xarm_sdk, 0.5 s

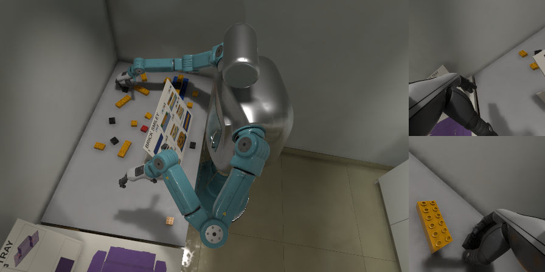R 574 -478 21, 0 0 -100, 94 -34 0, 38, tips 15 19 125, 21 72 126, 4 73 125. L 463 233 243, 0 0 -100, -100 0 0, 96, tips 15 12 123, 21 -106 124, 4 -106 125. Base. Camera 368 666 1232, -16 -53 -83, -99 12 11
right.set_servo_cartesian([573.9, -477.8, 20.6, -179.9, 0.1, 70.3])
right.set_gripper_position(339)
right.move_thumb(15.3, 18.9, 124.5)
right.move_index(21.2, 71.8, 125.7)
right.move_middle(4.2, 72.6, 125.3)
left.set_servo_cartesian([463.4, 232.9, 243.0, 179.7, 0.0, -90.0])
left.set_gripper_position(850)
left.move_thumb(15.2, 12.0, 123.1)
left.move_index(21.2, -105.7, 124.2)
left.move_middle(4.1, -106.2, 125.3)
base.move(0.0, 0.0, 0.0)

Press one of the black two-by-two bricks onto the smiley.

right.set_servo_cartesian([574.0, -478.1, 19.1, -180.0, 0.1, 70.3])
right.set_gripper_position(123)
right.move_thumb(14.4, 22.1, 124.6)
right.move_index(21.2, 64.9, 125.8)
right.move_middle(4.2, 63.1, 125.3)
left.set_servo_cartesian([463.6, 233.1, 242.9, 179.7, -0.1, -90.0])
